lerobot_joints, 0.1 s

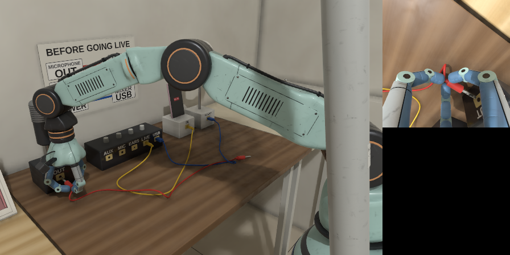R joints -30 50 53 -5 70 31, 541 326 28, -5 0 -100, 100 1 -5, 10, tips 0 -12 132, 12 6 132, -12 6 132. Torso joints 157. Base. Camera -166 620 493, 63 -68 -38, -73 -68 0
{"j1.pos": -29.8, "j2.pos": 50.1, "j3.pos": 52.9, "j4.pos": -4.5, "j5.pos": 69.9, "j6.pos": 30.6, "grip.pos": 7, "thumb_x.pos": 0.0, "thumb_y.pos": -11.9, "thumb_z.pos": 131.5, "index_x.pos": 12.1, "index_y.pos": 5.8, "index_z.pos": 131.8, "middle_x.pos": -12.2, "middle_y.pos": 6.2, "middle_z.pos": 131.9, "t1.pos": 156.8, "forward.pos": 0.0, "left.pos": 0.0, "turn_left.pos": 0.0}

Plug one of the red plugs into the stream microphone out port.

{"j1.pos": -29.6, "j2.pos": 50.9, "j3.pos": 51.2, "j4.pos": -4.4, "j5.pos": 70.8, "j6.pos": 30.3, "grip.pos": 0, "thumb_x.pos": 0.0, "thumb_y.pos": -5.9, "thumb_z.pos": 127.4, "index_x.pos": 1.2, "index_y.pos": 0.7, "index_z.pos": 124.5, "middle_x.pos": -1.9, "middle_y.pos": 1.1, "middle_z.pos": 125.2, "t1.pos": 156.8, "forward.pos": 0.1, "left.pos": 0.0, "turn_left.pos": 0.0}
